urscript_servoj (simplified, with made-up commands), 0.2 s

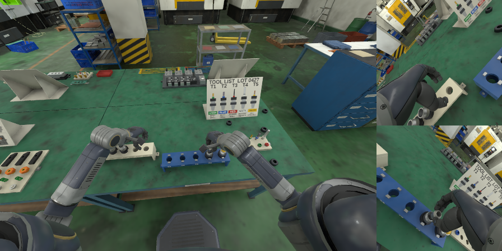R joints 70 34 -95 120 17 -81 32, 426 -152 177, 0 1 -100, 99 14 0, 17, tips 15 30 124, 24 61 125, 7 64 125, -10 43 56, -22 42 51. L joints 66 41 -81 109 35 -74 13, 482 200 184, 0 0 -100, -96 28 0, 46, tips 16 -16 124, 23 -77 125, 6 -77 125, -10 -40 66, -21 -39 59. Torso joints 734. Base. Camera 110 -7 741, 64 -6 -77, -9 -100 0
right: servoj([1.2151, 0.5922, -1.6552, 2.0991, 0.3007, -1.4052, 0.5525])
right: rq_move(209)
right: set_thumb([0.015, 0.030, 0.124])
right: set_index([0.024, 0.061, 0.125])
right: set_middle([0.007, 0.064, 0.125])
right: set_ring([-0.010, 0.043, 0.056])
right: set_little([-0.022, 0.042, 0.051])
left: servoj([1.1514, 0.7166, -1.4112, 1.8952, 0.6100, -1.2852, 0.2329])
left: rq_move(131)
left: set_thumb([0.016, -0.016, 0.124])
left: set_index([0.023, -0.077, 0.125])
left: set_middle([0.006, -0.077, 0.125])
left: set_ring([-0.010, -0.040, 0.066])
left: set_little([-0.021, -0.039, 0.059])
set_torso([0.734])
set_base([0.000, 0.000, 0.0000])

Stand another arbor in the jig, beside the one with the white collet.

right: servoj([1.2124, 0.5929, -1.6516, 2.0997, 0.3020, -1.4081, 0.5528])
right: rq_move(249)
right: set_thumb([0.016, 0.041, 0.121])
right: set_index([0.023, 0.056, 0.123])
right: set_middle([0.005, 0.059, 0.122])
right: set_little([-0.021, 0.041, 0.051])
left: servoj([1.2378, 0.7186, -1.3768, 1.8601, 0.5880, -1.2874, 0.2617])
left: rq_move(132)
set_base([0.000, 0.000, -0.0001])
